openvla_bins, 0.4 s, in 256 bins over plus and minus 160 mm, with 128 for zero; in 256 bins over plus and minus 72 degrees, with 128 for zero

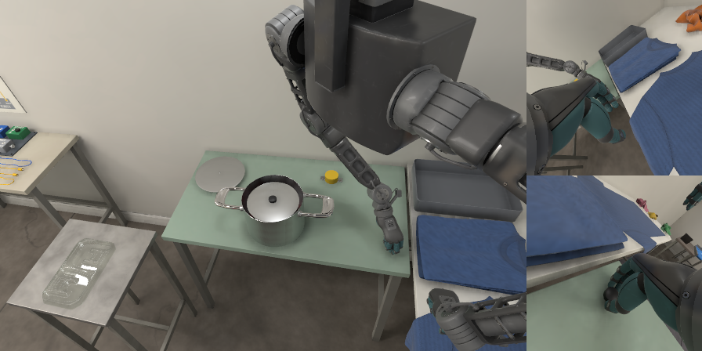R 477 261 1294, 11 70 71, 29 66 -69, 25, tips 15 25 125, 24 65 126, 6 66 126, -10 40 66. L 466 374 905, 11 71 70, -23 70 -67, 47, tips 15 -16 124, 24 -78 125, 7 -78 125, -10 -41 66. Base. Camera 1171, -11 -70 -71

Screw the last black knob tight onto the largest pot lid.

128 128 128 128 128 128 23 130 143 122 127 119 125 127 120 125 128 128 124 128 128 128 128 128 128 125 128 128 128 128 128 128 128 128 128 128 128 128 128 128 128
